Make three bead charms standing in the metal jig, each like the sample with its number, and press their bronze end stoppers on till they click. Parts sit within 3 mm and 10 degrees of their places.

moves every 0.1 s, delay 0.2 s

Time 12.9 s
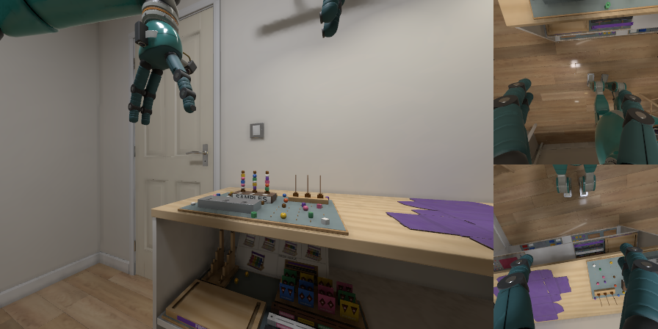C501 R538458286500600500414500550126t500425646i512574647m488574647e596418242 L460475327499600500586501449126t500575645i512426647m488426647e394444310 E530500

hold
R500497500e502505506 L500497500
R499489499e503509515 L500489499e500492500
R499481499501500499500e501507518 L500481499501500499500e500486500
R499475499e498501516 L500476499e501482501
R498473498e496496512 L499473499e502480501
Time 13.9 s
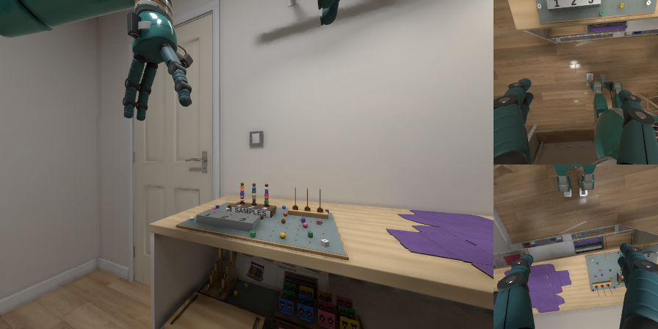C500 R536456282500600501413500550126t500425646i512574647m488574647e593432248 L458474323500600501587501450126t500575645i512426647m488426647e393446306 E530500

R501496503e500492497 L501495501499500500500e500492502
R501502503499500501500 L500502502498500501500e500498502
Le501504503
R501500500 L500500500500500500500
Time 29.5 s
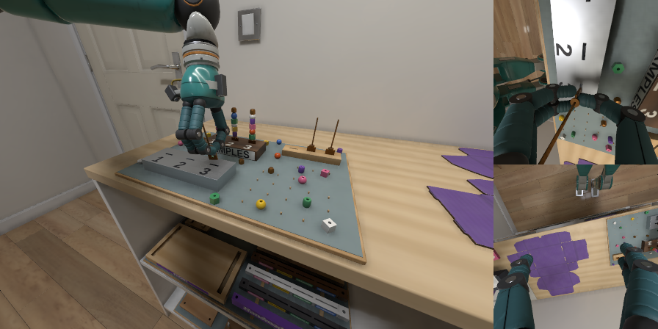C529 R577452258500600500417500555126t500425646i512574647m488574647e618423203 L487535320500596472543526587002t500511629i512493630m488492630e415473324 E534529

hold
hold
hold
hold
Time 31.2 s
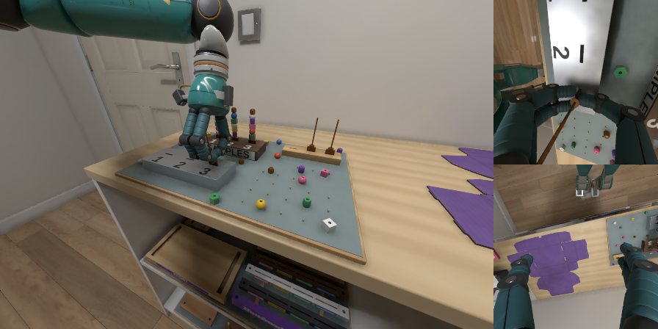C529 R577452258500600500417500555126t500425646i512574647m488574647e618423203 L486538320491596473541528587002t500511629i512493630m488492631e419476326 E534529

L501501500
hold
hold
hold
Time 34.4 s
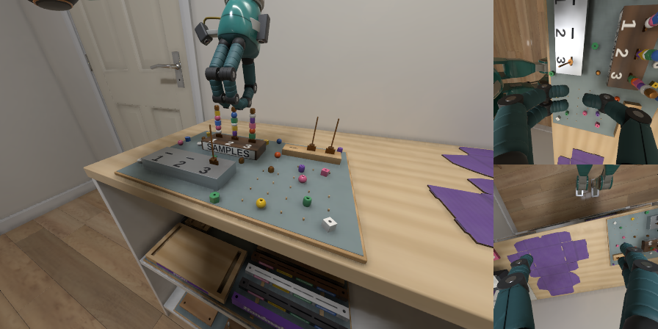C529 R577451258500600500417500555126t500425646i512574647m488574647e618422203 L504515327490598482540520589018t500518629i512483630m488483631e439468332 E534529

L551504521505500496500
L551503521506499496500
L549504520505499497500
L540504516504499497500
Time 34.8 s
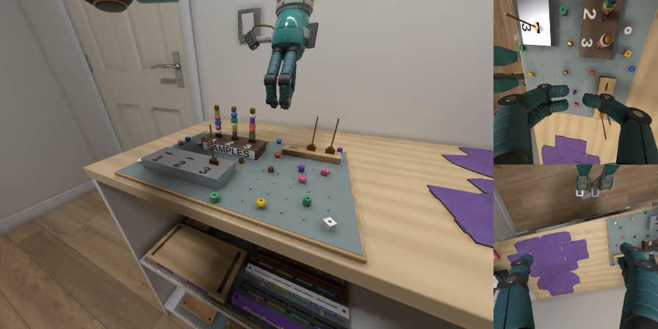C529 R577451258500600500417500555126t500425646i512574647m488574647e618422203 L526516337494599489540512591018t500518629i512483630m488483631e459468333 E534529

L530503512504500497500
L516501507
hold
hold
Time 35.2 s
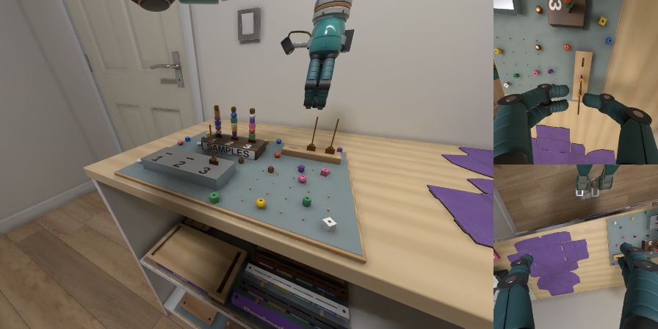C529 R577451258500600500417500555126t500425646i512574647m488574647e618423203 L542518343498600495540506592018t500518629i512483630m488483631e472468330 E534529

hold
L500510499
L501521498
L501531498
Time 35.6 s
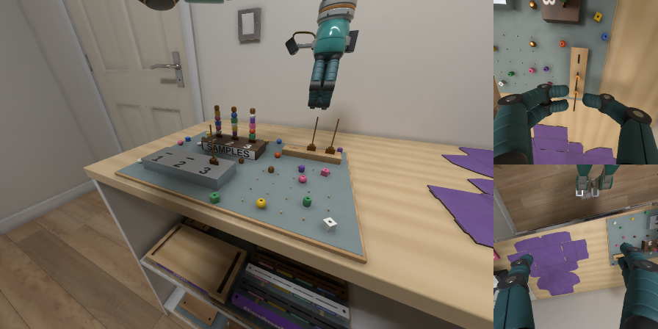C529 R577451258500600500417500555126t500425646i512574647m488574647e618423203 L543518344498600495540505592018t500518629i512483630m488483631e471469330 E534529

L501536500
L500533500500499500500
L499524500
L500513500500500500500
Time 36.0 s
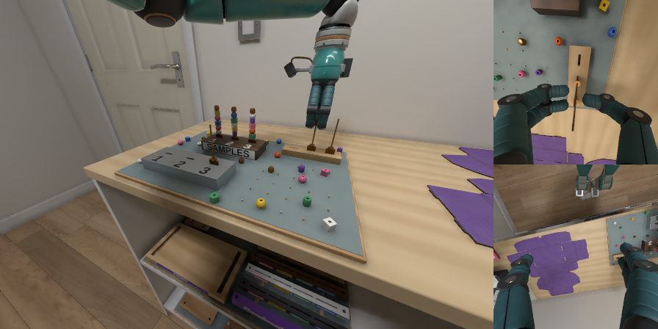C529 R577451258500600500417500555126t500425646i512574647m488574647e618423203 L543532343498600495540506592018t500518629i512483630m488483631e471476330 E534529

hold
L500500500
hold
hold
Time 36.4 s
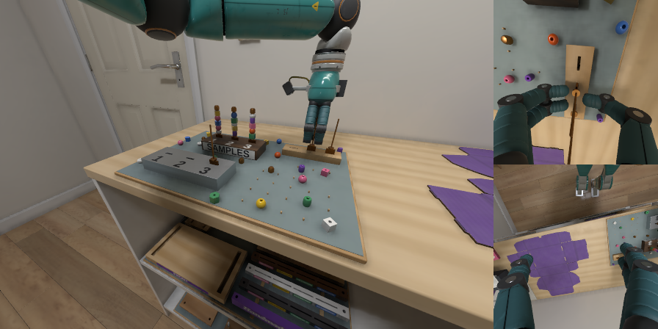C529 R577451258500600500417500555126t500425646i512574647m488574647e618423203 L543537343498600495539505592018t500518629i512483630m488483631e472477329 E534529

L500504500
L500509500
L500512500
L500512500
L500510500
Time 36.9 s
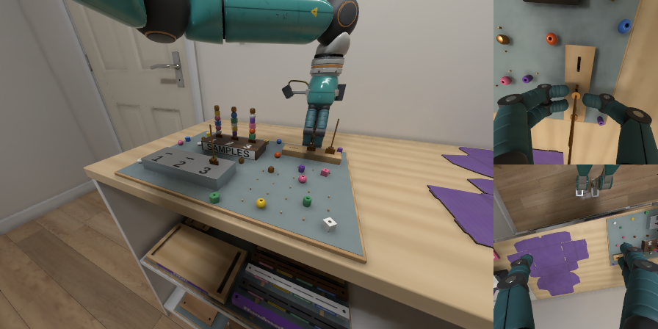C529 R577451258500600500417500555126t500425646i512574647m488574647e618423203 L543540343498600495539506592018t500518629i512483630m488483631e472479329 E534529

L500507500
hold
Lt500500501
Lt500497501i500504500m500505500
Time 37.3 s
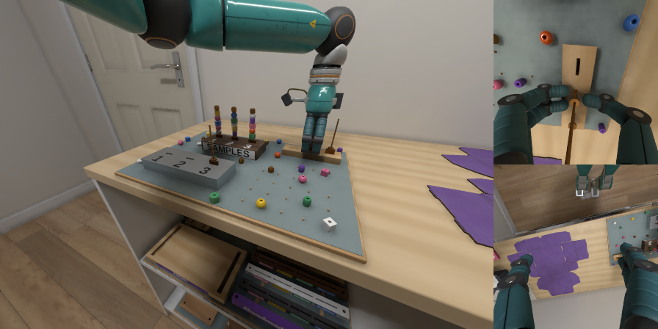C529 R577451258500600500417500555126t500425646i512574647m488574647e618423203 L543543343498600495539505592017t500517629i512483630m488483631e472480329 E534529

Lt500496501i500505500
Li500505500m500505500
Lt500497501i500505500m500505500
Lt500497501i500505500m500505500
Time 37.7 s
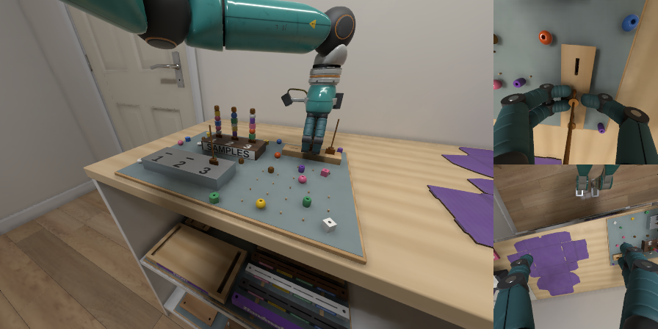C529 R577451258500600500417500555126t500425646i512574647m488574647e618423203 L543543343498600495539505592010t500514629i512487630m488487631e472480329 E534529

Lt500497500i500505500m500505499
Lt500496500i500502500m500500499
Lt500501500m500501499
Lt500499499i500502499m500503499
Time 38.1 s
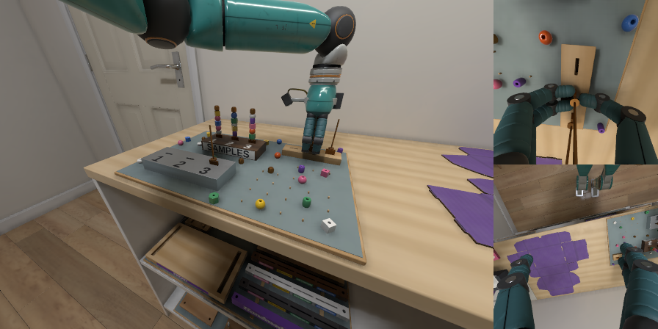C529 R577451258500600500417500555126t500425646i512574647m488574647e618423203 L543542343498600495540505592004t500512629i512491631m488490631e472480329 E534529

hold
L500502500
hold
hold
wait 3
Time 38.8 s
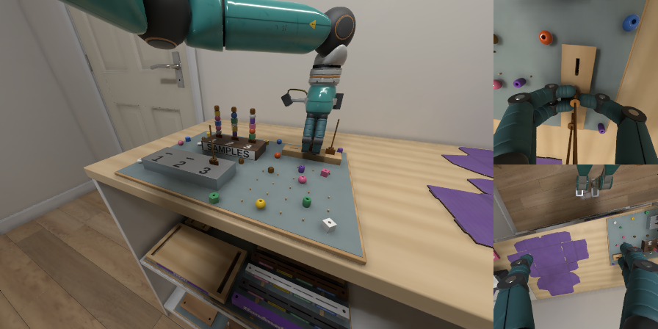C529 R577451258500600500417500555126t500425646i512574647m488574647e618423203 L543543343498600495540505592004t500512629i512492631m488491631e472480329 E534529

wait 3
L500499500499500500500
L500496500498500501500
L500491501495500502500
L500487500493500503500
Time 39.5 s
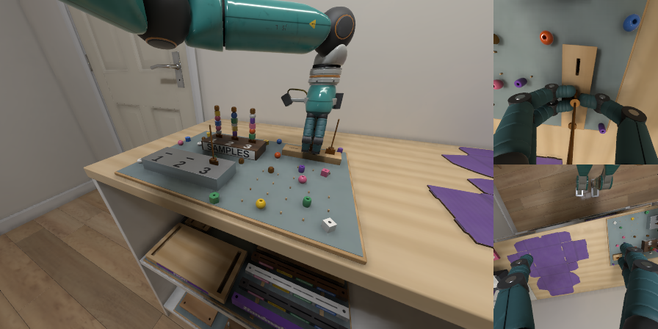C529 R577451258500600500417500555126t500425646i512574647m488574647e618423203 L543542343497600494539507592004t500512629i512492631m488491631e472480329 E534529

L501485500491500504500
L500483500490500504500m500502499
L497476499
L491471498498500500500i500501499
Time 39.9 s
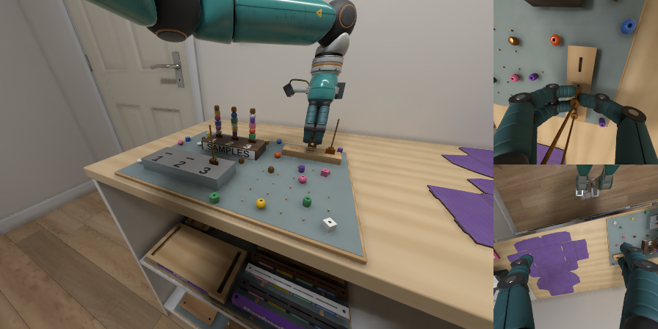C529 R577451258500600500417500555126t500425646i512574647m488574647e618423203 L543535343492598481538521590002t500512629i512493630m488492631e478477328 E534529

L476472495499500499500
L461477491499500498500t500498500
L451484489499500498500i500501500
L447489488498500498500
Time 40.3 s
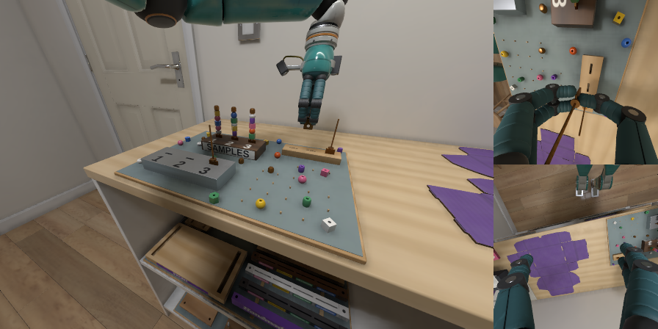C529 R577451258500600500417500555126t500425646i512574647m488574647e618423203 L533524340494598479539522590002t500511629i512493630m488493630e465473331 E534529

L446491487498500498500m500502499
L446491487498500498500i500502499
L446491488498500498500
L445492488498500498500
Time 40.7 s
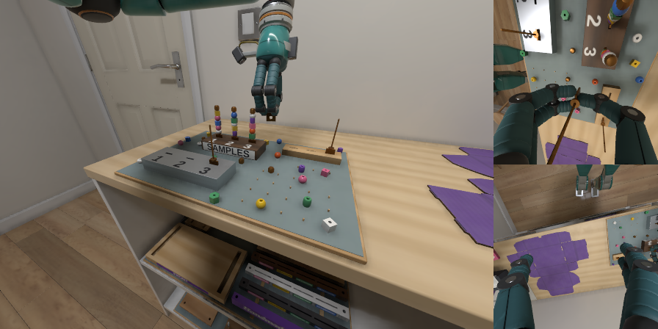C529 R577451258500600500417500555126t500425646i512574647m488574647e618423203 L510519334497597477540522589001t500511629i512493630m488493630e439470332 E534529

L445492487499500498500
L447493487499500498500
L453501489498501498500
L460511491
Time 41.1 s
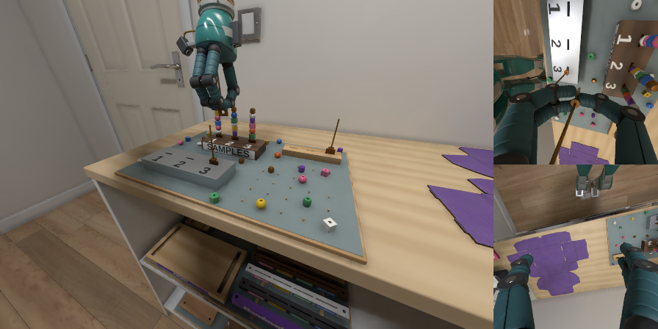C529 R577451258500600500417500555126t500425646i512574647m488574647e618423203 L486516328501597476540521589001t500511629i512493630m488493630e413462324 E534529

L473526494499500499500
L485537497499500498500
L493538499499500499500
L498531501
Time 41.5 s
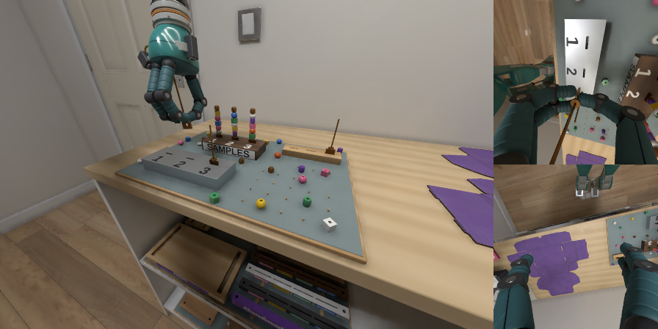C529 R577451258500600500417500555126t500425646i512574647m488574647e618423203 L473526325503596474542522588001t500511629i512493630m488493630e402458316 E534529

L500518500
hold
hold
hold
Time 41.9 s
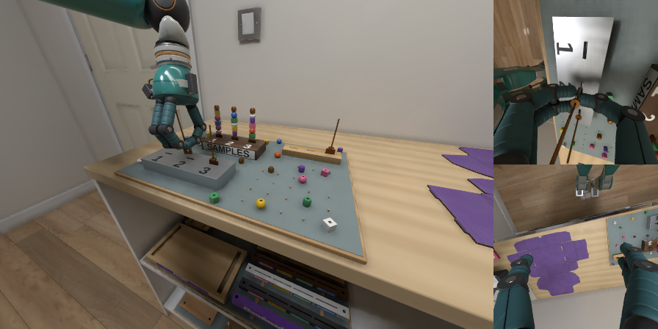C529 R577451258500600500417500555126t500425646i512574647m488574647e618423203 L473535325503596474542523588001t500511629i512493630m488493630e402462316 E534529

L501502501501503500500
L502503501502506500500t500498498i500501500m500501500
L501504501502505500500
L500504500
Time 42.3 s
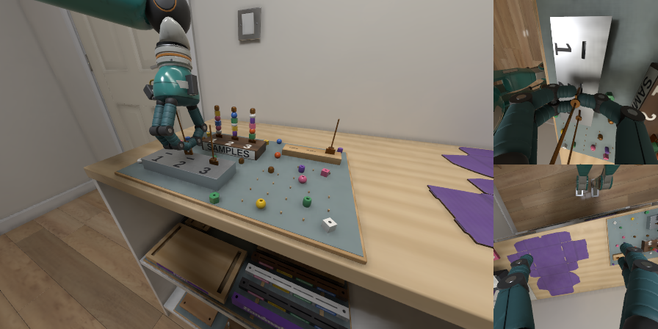C529 R577451258500600500417500555126t500425646i512574647m488574647e618423203 L473535325502597475546521586001t500511629i512493630m488493630e403463317 E534529

hold
L500501500
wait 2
L500501500e500497500
L500502499e500497500
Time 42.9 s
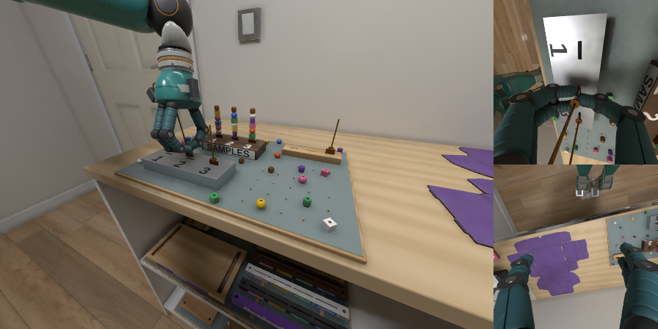C529 R577451258500600500417500555126t500425646i512574647m488574647e618423203 L473536325502597476547520586001t500511629i512493631m488493631e403463317 E534529

hold
L500502500
L499501501
L498501501
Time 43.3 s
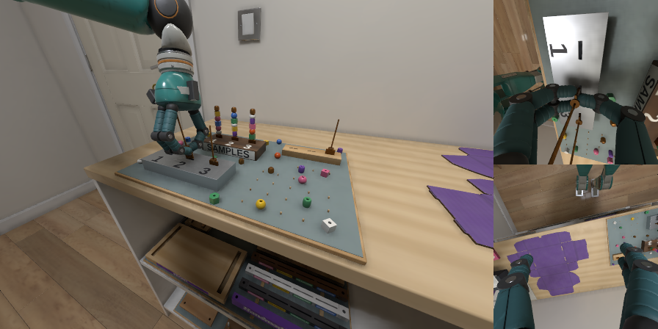C529 R577452258500600500417500555126t500425646i512574647m488574647e618423203 L473537325502597476547521586001t500511629i512493631m488493631e403463317 E534529

hold
L499500500500500501500
L499501500501500504500
L501502500502500507500
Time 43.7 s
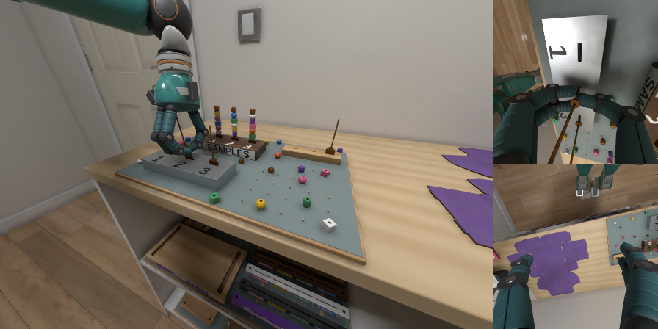C529 R577452258500600500417500555126t500425646i512574647m488574647e618423203 L472538325502597476547521586001t500511629i512493631m488493631e403463317 E534529

L502503499503500508500
L502503498504500508500
L502502499
L501501499501500502500
